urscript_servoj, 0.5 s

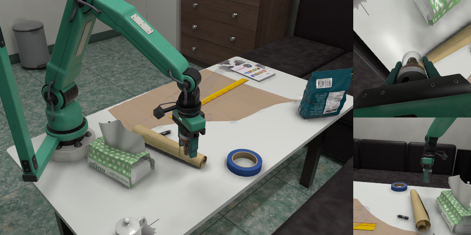R joints 19 21 108 51 -49, 407 -139 616, 0 0 -100, -50 87 0, 54. Camera 406 -965 1230, -3 85 -53, 100 4 0
servoj([0.3305, 0.3633, 1.8884, 0.8927, -0.8519])
rq_move(130)

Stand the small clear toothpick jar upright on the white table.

servoj([0.4734, 0.5178, 1.9060, 0.7198, -0.9949])
rq_move(144)
